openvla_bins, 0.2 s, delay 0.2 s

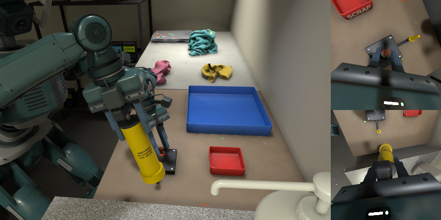R -66 43 517, 31 85 43, 95 -29 -12, 45. L -13 115 744, 34 93 16, -72 37 -58, 29. Base. Camera 539, -3 -86 -51

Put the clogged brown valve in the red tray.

128 128 128 128 128 128 82 128 128 128 128 128 128 0 128 128 128
